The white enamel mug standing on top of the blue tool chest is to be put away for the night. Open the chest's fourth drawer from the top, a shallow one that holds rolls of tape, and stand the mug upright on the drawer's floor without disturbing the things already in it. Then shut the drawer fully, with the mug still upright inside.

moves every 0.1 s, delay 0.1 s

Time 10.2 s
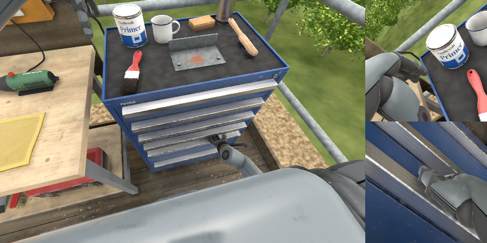C558 R543684354476494597499600506000t566595579i527573601m506577607r485571602e578616236 L438550361501600500524500403096t517513622i529394623m506393625r482393621e388549280

R503500487
R506501478
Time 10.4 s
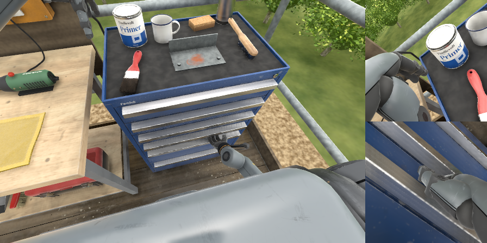C558 R543683352476493597498600507000t566595579i527574602m506577607r485572602e579615234 L438550361501600500524500403096t517513622i529394623m506393625r482393621e388549280

R508501466499500500500
R512502452i500498498r500497498 L500498496
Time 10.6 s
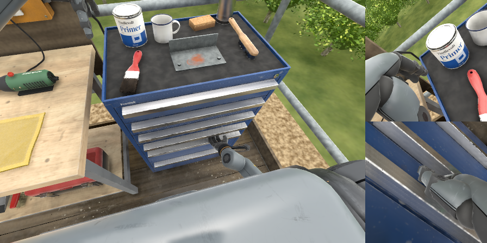C558 R544683349476491597498600508000t566595579i527576603m506577607r485574604e581614233 L438551360501600500524500403096t517513622i529394623m506393625r482393621e388549279

R515502443i500498497e519476468 L501497495
R515501442i500498498r500498498e519474470
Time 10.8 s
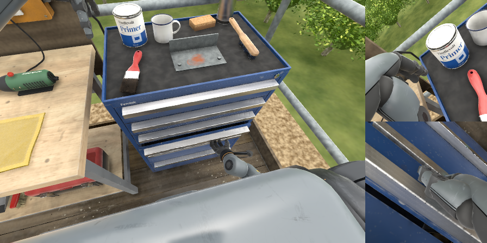C558 R546683341476492597498600508000t566595579i527574603m506577607r485572603e585610228 L438551360501600500524500403096t517513622i529394623m506393625r482393621e388549279

R514501445i500499498e520473475
R513501447r500498499e520473480
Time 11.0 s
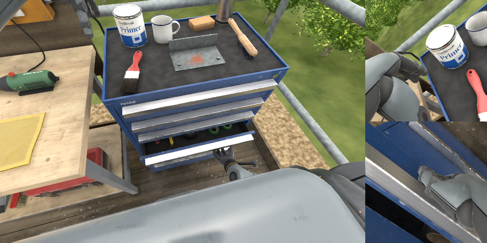C558 R548684333476492597498600508000t566595579i527574601m506577607r485572602e588605223 L438550361501600500524500403096t517513622i529394623m506393625r482393621e388549280

R514500446i500499499e519473482 L500500500
R514500444e516473483
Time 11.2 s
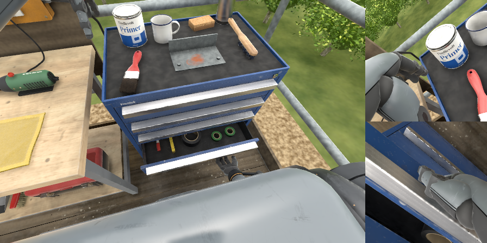C558 R552684318476493597498600507000t566595579i527573601m506577607r485571601e593600218 L437551360501600500524500403096t517513622i529394623m506393625r482393621e388549279

R515500443e514474485
R514500443e512475487
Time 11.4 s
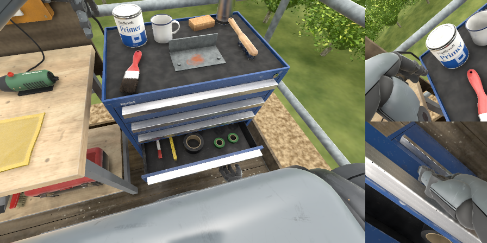C558 R554683307476493597498600507000t566595579i527573601m506577607r485571601e596594214 L438550360501600500524500403096t517513622i529394623m506393625r482393621e388549279

R514500444 L500500500
R514500445
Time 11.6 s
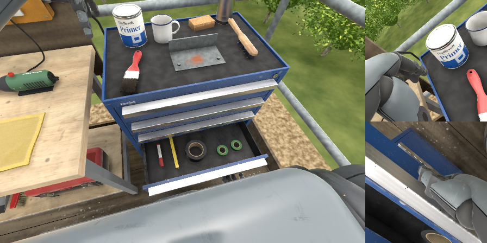C558 R557683296476493597498600507000t566595579i527573601m506577607r485571601e598589212 L438550360501600500524500403096t517513622i529394623m506393625r482393621e388549280

R513500446499501500500
R512500452i500499500r500499500e506486495
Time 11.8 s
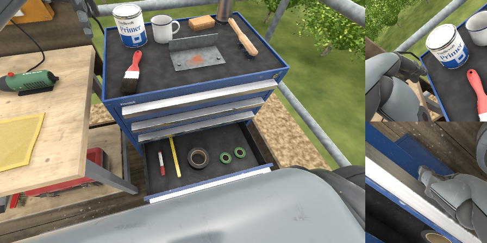C558 R560684285476493597498600507000t566595579i527573601m506577607r485571601e600585209 L438551360501600500524500403096t517513622i529394623m506393625r482393621e388549280

R510500460i500500501e507490500
R507500471e506494503
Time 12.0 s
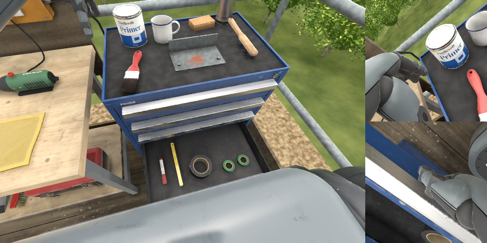C558 R563684275476493597498600507000t566595579i527573601m506577607r485571601e601582208 L438550360501600500524500403096t517513622i529394623m506393625r482393621e388549280

R505500480r500499500e505498505
R503500489i500500499
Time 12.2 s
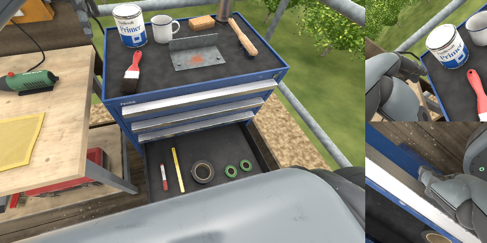C558 R564684268476493597498600506000t566595579i527573602m506577607r485571602e602581209 L438550360501600500524500403096t517513622i529394623m506393625r482393621e388549280

Ri500500499
Rr500499500
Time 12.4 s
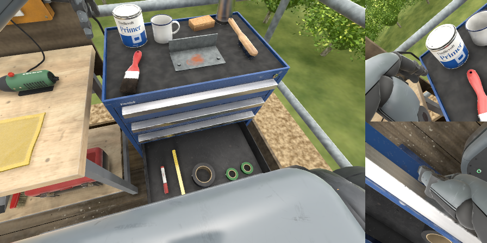C558 R565684266476493597498600507000t566595579i527573602m506577607r485571602e603581209 L438551360501600500524500403096t517513622i529394623m506393625r482393621e388549280

hold
L502500501500501500500
L512502505501504502500
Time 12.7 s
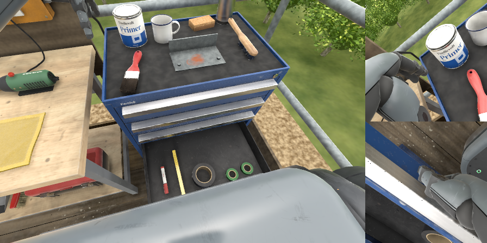C558 R565684266476493597498600507000t566595579i527574601m506577607r485571602e603581209 L438551360501600500524500403096t517513622i529394623m506393625r482393621e388549280

L523504510502509504500
L533506515502513507500
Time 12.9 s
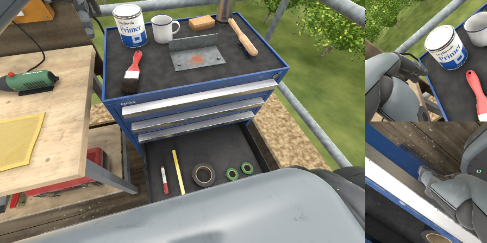C558 R565684266476493597498600507000t566595579i527574601m506577607r485571602e603581210 L440551362500600501522501402096t517513622i529394623m506393625r482393621e389549281

L538507520502515508500
L539509525503516508500
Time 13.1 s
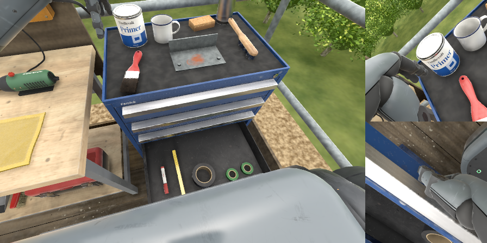C558 R565684266476493597498600507000t566595579i527574601m506577607r485571602e603581210 L444552364496600502515503401096t517513622i529394623m506393625r482393621e392549285

L537510528503516507500
L534512530503516507500
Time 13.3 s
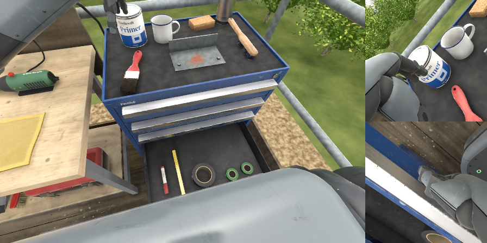C558 R565684266476493597498600507000t566595579i527574601m506577607r485571602e603581209 L455554370489599505500505400096t517513622i529394623m506393625r482393621e398548289

L532513533503516508500
L530514537503516508500
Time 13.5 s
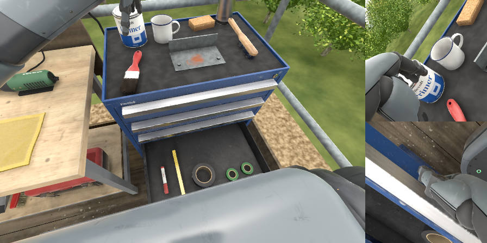C558 R565684266476493597498600507000t566595579i527574601m506577607r485571602e603581209 L462556377484598508488506401096t517513622i529394623m506393625r482393621e403548293

L528515539503516507500
L525516541504516507500
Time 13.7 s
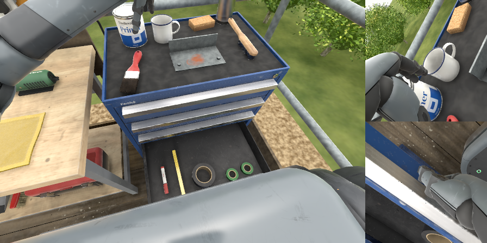C558 R565684266476493597498600507000t566595579i527574601m506577607r485571602e603581209 L469559385479597512475507403096t517513622i529394623m506393625r482393621e410547297

L522516543504516507500
L520516544504515507500
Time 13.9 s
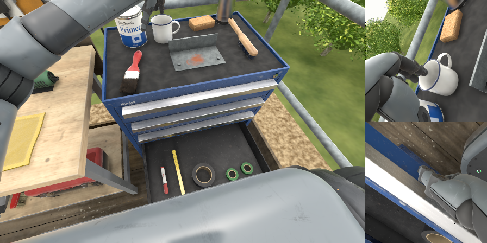C558 R565684266476493597498600507000t566595579i527574601m506577607r485571602e603581209 L474563394476596517464507407096t517513622i529394623m506393625r482393621e417547300

L517515542503513506500
L512512533502510504500
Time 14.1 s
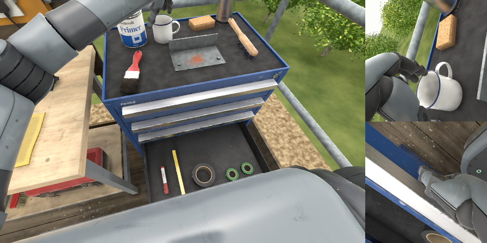C558 R565684266476493597498600507000t566595579i527574601m506577607r485571602e603581209 L479566403473594522453506412096t517513622i529394623m506393625r482393621e427546303

L507508524502507503500
L502504513502504502500
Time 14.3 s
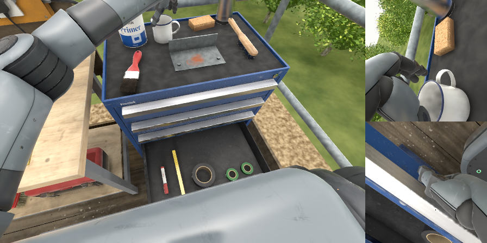C558 R565684265476493597498600507000t566595579i527574601m506577607r485571602e603581209 L482569411471593524446505416096t517513622i529394623m506393625r482393621e436545304

L500501504
hold
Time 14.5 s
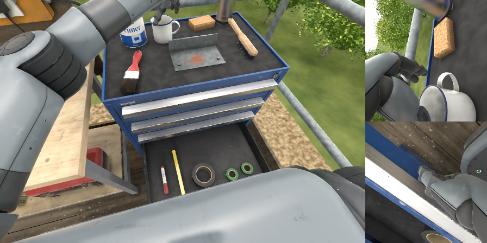C558 R565684265476493597498600507000t566595579i527574601m506577607r485571602e603581209 L482570414470592526443505418096t517513622i529394623m506393625r482393621e441544305

Rr500500499
L500502500
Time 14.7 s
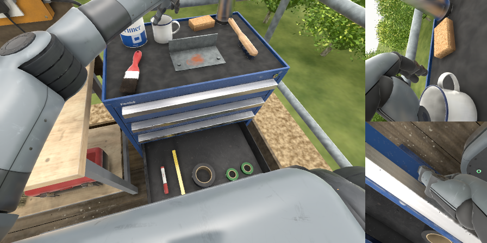C558 R565684266476493597498600507000t566595579i527574601m506577607r485571602e603581209 L482570414470592527443506418096t517513622i529394623m506393625r482393621e441544305

L498511503
L496521507501501499500
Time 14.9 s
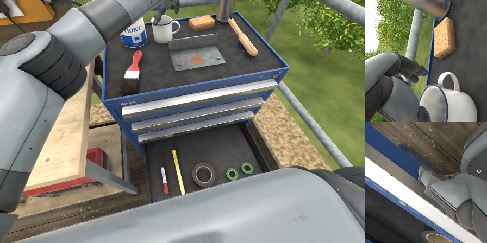C558 R565684266476493597498600507000t566595579i527574601m506577607r485571602e603581209 L482570414470592527443506418096t517513622i529394623m506393625r482393621e440544305

Rr500499500 L494525508
L493525507
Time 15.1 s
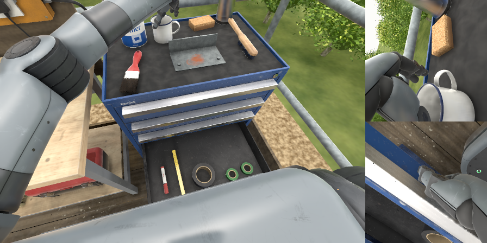C558 R565684266476493597498600507000t566595579i527574601m506577607r485572601e603581210 L482575416471592528442506418096t517513622i529394623m506393625r482393621e441546305

L494520505
L496515503
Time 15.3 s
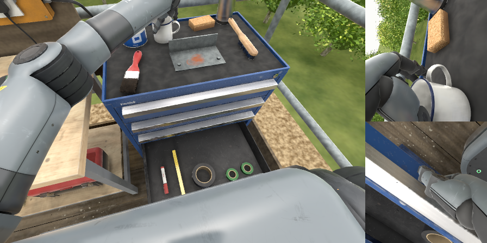C558 R565684265476493597498600507000t566595579i527574601m506577607r485571602e603581209 L480580418471592528442507419096t517513622i529394623m506393625r482393621e442549305

Rr500499500 L498508501
hold
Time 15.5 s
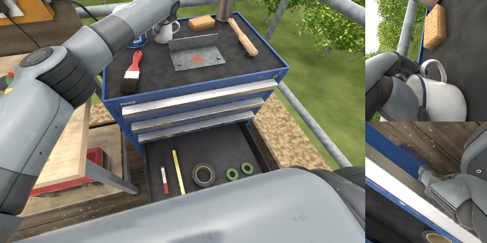C558 R565684266476493597498600507000t566595579i527574601m506577607r485571602e603581209 L479584419472592528442507419096t517513622i529394623m506393625r482393621e442550305

hold
hold
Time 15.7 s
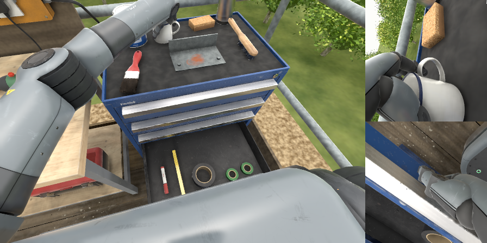C558 R565684266476493597498600507000t566595579i527574601m506577607r485571602e603581209 L479584419471592528442507419096t517513622i529394623m506393625r482393621e442551304

L500500500
Lt500496501i500504501m500505500r500505500
hold
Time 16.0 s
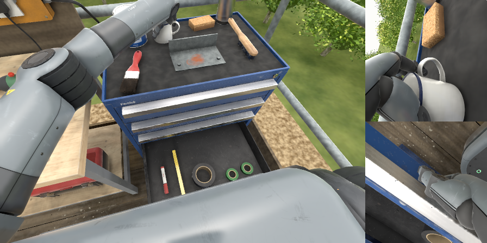C558 R565684266476493597498600507000t566595579i527574601m506577607r485571602e603581209 L479585419471592528442507419096t517513622i529394624m506393625r482393621e442551305

Li500504501m500505500r500505500
Lt500494501i499506500m500505500r500505500
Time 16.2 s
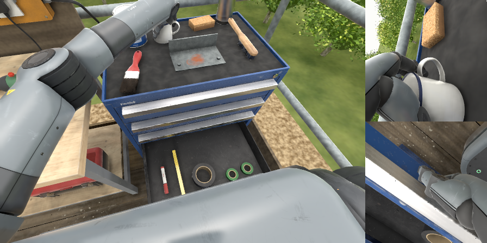C558 R565684266476493597498600507000t566595579i527574601m506577607r485571602e603581209 L479585419471592528442507419094t517509623i529398625m506398625r482398621e442551304

Lt500492501m500505500r500505500
Rr500500501 Li500505500m500505500r500505500
Lt500496500i500505500m500505500r500505500
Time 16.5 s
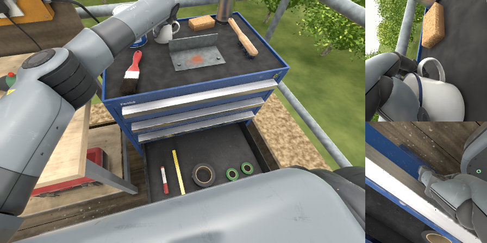C558 R565684266476493597498600507000t566595579i527574601m506577607r485571602e603581209 L479584419471592528442507419086t517504624i528403625m506401625r483401621e442551305

Ri500500501 Lt500497500i499506500m500505500r500505500
Lt500496500m500505500r500505500
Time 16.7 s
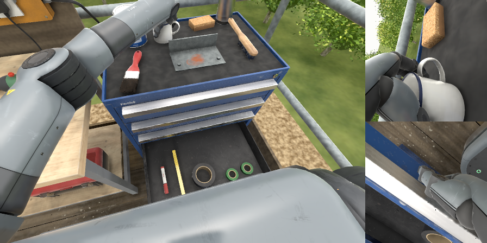C558 R565684266476493597498600507000t566595579i527574601m506577607r485572603e603581209 L479584419471592528442507419080t517501624i528405625m506404625r483404621e442551305

Rr500499499 Li500505500m500501500r500505500
Ri500500499 Lt499500500i500501500r501506500
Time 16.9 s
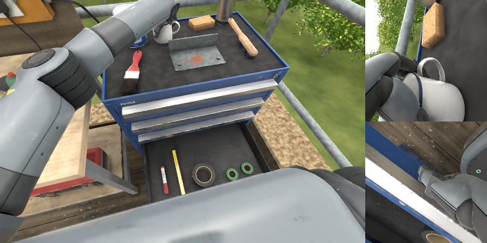C558 R565684265476493597498600506000t566595579i527574602m506577607r485572603e603581209 L479584419471592528442507419076t517500624i528409625m506406625r483408621e442551305

Lt500486501i499508501m500504500
Lt501470499i499516500m500509500
Lt502459495i498522499m500512499r500505500
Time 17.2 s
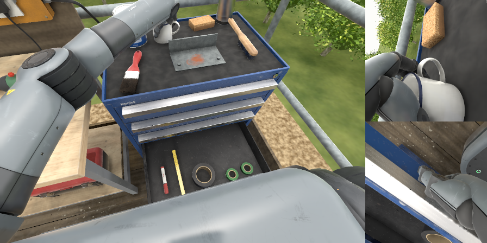C558 R565684265476493597498600506000t566595579i527574602m506577607r485571602e603581209 L479584419471592528442507419076t517501624i528410625m506406624r484411621e442551305

L500495499r500506500
L499488497t503460495i498522498m500513499e493492501
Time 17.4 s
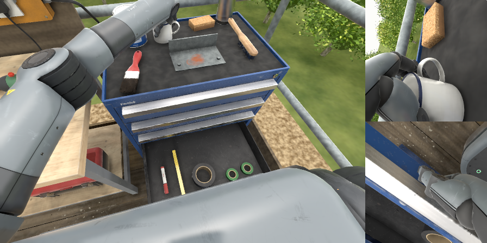C558 R565684266476493597498600506000t566595579i527574602m506577607r485571602e603581209 L479584419471592528442507419072t516498624i527411625m506407625r484411621e442551304

Ri500499499 L499478495t503461495
L499471493
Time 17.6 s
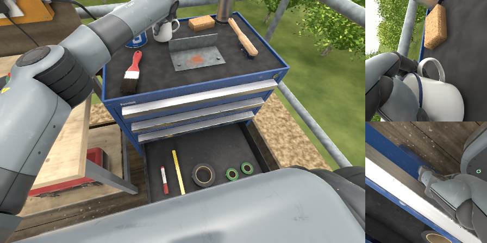C558 R565684265476493597498600506000t566595579i527574601m506577607r485571602e603581209 L479582418471592528442507419072t517498624i527411625m506407625r484412621e441550304

Rr500499499 L499470493
L499473494
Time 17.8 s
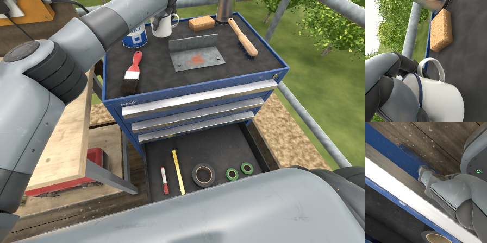C558 R565684266476493597498600506000t566595579i527573601m506577607r485571602e603581209 L479575417471592528442507419072t517498624i527411625m506407625r484412621e439547305

L499483496
L500492498
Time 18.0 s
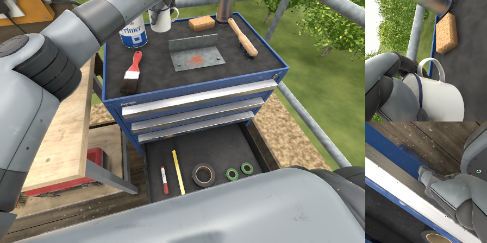C558 R565684266476493597498600507000t566595579i527573601m506577607r485571602e603581210 L478570415471592528442507419072t517498624i527411625m506407625r484412621e437545305

hold
Ri500501500
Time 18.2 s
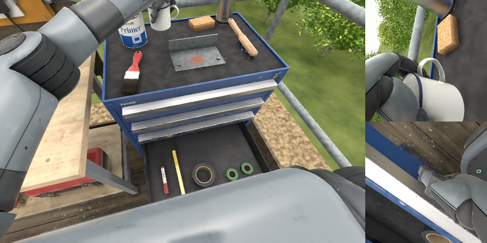C558 R565684266476493597498600507000t566595579i527573601m506577607r485571601e603581209 L478569415471592528442507419072t517498624i527411625m506407625r484412621e437544304

hold
L503497492500499500500
Rr500500501 L510493479500498500500
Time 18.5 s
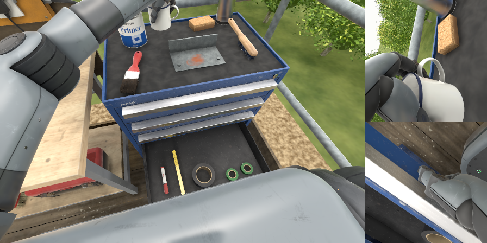C558 R565684266476493597498600506000t566595579i527574601m506577607r485571601e603581209 L478569415471592528442507419072t517498624i527411625m506407625r484412621e437544304

L517490466500497500500
L522488457500496500500e477501496
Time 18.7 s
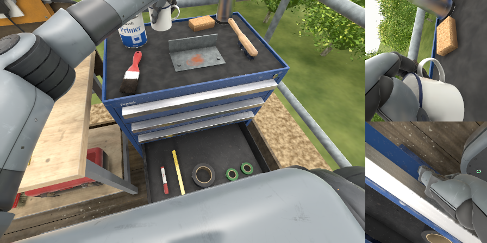C558 R565684265476493597498600506000t566595579i527574601m506577607r485571602e603581209 L480568411471592528443507418072t517498624i527411625m506407625r484412621e433545304

L525487453500496500500e481497496
L528488452500496500500
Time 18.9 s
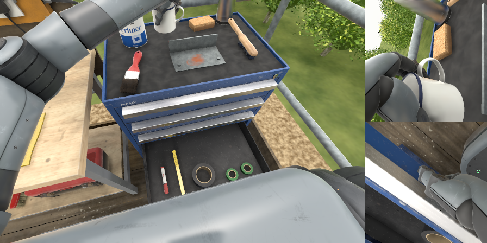C558 R565684265476493597498600506000t566595579i527574601m506577607r485571603e603581209 L485565402470592527446507416072t517498624i527411625m506407625r484412621e428545303

Ri500499500r500500499 L530490453499495500500
L531492453499494500500t504460495r500506500
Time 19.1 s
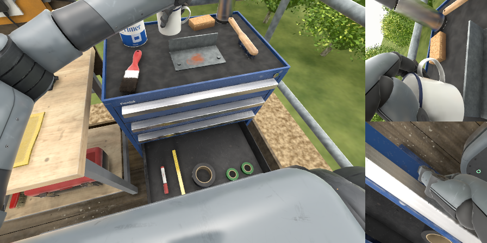C558 R565683266476493597498600506000t566595579i527574601m506577607r485571603e603580209 L491562392470591527448508415072t517498624i527411625m506407625r484412621e425544303

L533494453499494500500
L534496454499495500500
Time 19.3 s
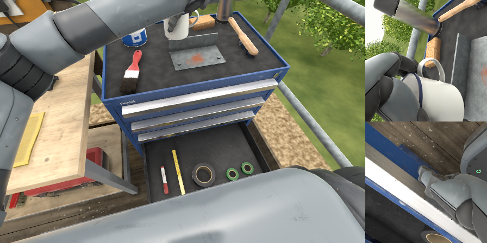C558 R565683265476493597498600506000t566595579i527574601m506577607r485572602e603580209 L497561382469592525452507413072t517498624i527411625m506407625r484412621e426544303

Rr500499500 L535499455500495500500e516494503
L536503456500495500500
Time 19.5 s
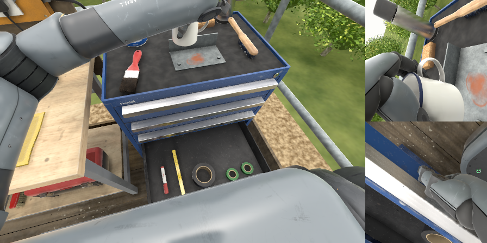C558 R565683266476493597498600506000t566595579i527573602m506577607r485572602e603580209 L504560372468592523455507411072t517498624i527411625m506408625r484412621e429544303

L536507457499496500500
L536511458499496501500e525494502
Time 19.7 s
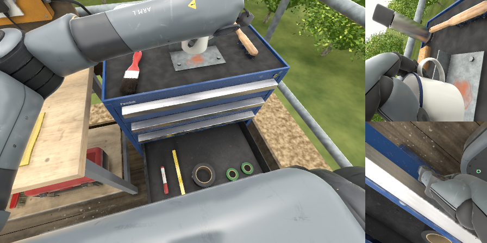C558 R565683266476493597498600506000t566595579i527573602m506577607r485571602e603580209 L511561363467592523459508409072t517498624i527411625m506408625r484412621e433543304

L536516460e524485501
L534521461500499500500e523489500
